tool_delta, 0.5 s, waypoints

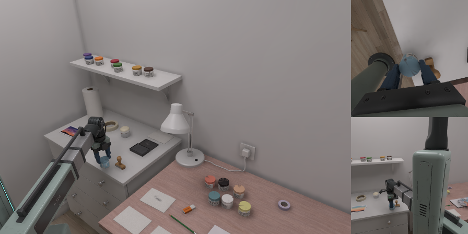R -429 896 1193, 0 100 0, 71 0 70, 52. Camera 973, -2 48 87, 100 5 0

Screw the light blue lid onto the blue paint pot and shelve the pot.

R379476503500500520490
